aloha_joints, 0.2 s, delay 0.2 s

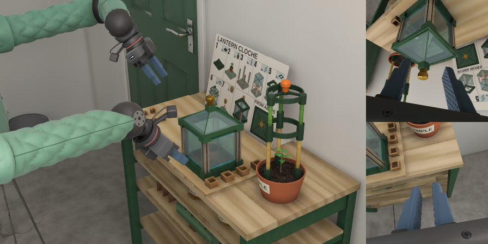R joints 39 105 -44 133 -106 41 32, 600 -516 235, 66 14 -74, 21 -98 0, 16. L joints 91 22 -79 120 -115 84 -122, 657 -153 311, 48 -32 -82, 62 78 6, 45. Torso joints 633. Base. Camera 252 -1645 970, 27 84 -47, 95 -32 -4
[1.584, 0.381, -1.372, 2.090, -2.012, 1.467, -2.130, 0.41, 0.678, 1.824, -0.771, 2.314, -1.849, 0.708, 0.551, 0.15, 0.633, 0.000, 0.000, 0.000]

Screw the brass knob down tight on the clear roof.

done
